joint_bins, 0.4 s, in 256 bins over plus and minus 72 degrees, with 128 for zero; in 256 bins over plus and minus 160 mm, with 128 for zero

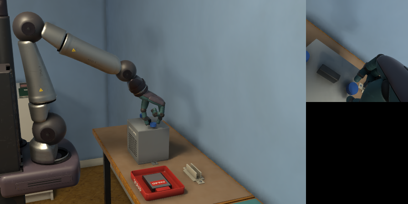R joints 13 -7 8 123 9 27 -11, 445 -4 1010, -1 0 -100, 100 1 -1, 18, tips 15 23 124, 15 70 126, 6 44 74, -10 40 66, -21 39 59. Torso joints 610. Camera -39 -1246 1493, 35 89 -29, 93 -36 1

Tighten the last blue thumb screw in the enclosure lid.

125 139 110 118 169 158 42 49 128 128 128 128 128 128 128 128 128 128 128 128 128 128 128 128
